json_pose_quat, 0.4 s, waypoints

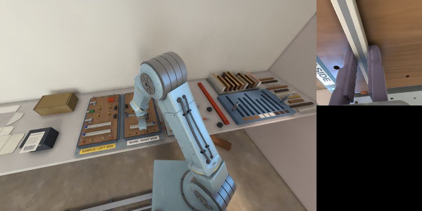R 395 298 29, 0 2 -100, 98 22 0, 15. Base. Head 2 49. Camera 16 185 658, 65 2 -76, 3 -100 0
{"arm": {"position": [0.395, 0.298, 0.029], "rotation": [0.005, -0.625, -0.780, -0.006], "gripper": 0.015}, "base": [0.000, 0.000, 0.000], "head": [0.026, 0.863]}

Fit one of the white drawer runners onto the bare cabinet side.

{"arm": {"position": [0.394, 0.298, 0.022], "rotation": [0.003, -0.625, -0.780, -0.005], "gripper": 0.000}, "head": [0.025, 0.862]}
